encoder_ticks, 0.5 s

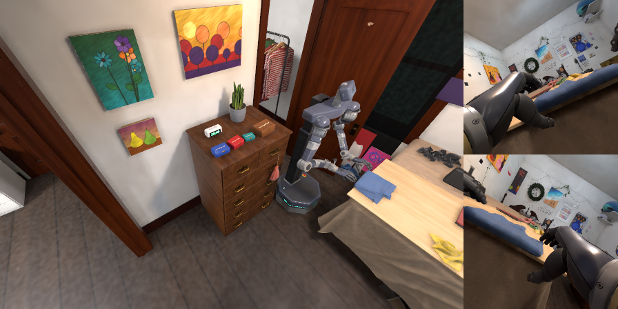R joints 64 31 -146 91 -76 -63 121, 413 -14 46, 68 25 -69, 69 8 71, 80, tips 15 -1 124, 21 94 125, 4 95 125, -13 95 122, -28 94 107. L joints -58 -34 25 83 44 47 -14, 429 200 47, 84 -17 -52, -53 -3 -85, 80, tips 15 1 124, 21 -94 125, 3 -94 125, -13 -95 122, -28 -95 107. Torso joints 604. Base. Camera 694 -1477 1380, -59 41 -69, 57 82 0
2775,2400,389,3084,1181,1330,3420,80,15,-1,124,21,94,125,4,95,125,-13,95,122,-28,94,107,1392,1657,2331,2994,2550,2577,1884,80,15,1,124,21,-94,125,3,-94,125,-13,-95,122,-28,-95,107,604,0,0,2048

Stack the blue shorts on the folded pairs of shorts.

2703,2308,469,2921,1003,1266,3535,80,15,0,124,21,95,125,4,95,125,-13,95,122,-27,96,107,1376,1680,2348,2961,2539,2581,1895,80,15,1,125,21,-95,125,4,-94,125,-12,-95,122,-28,-95,107,603,0,0,2048
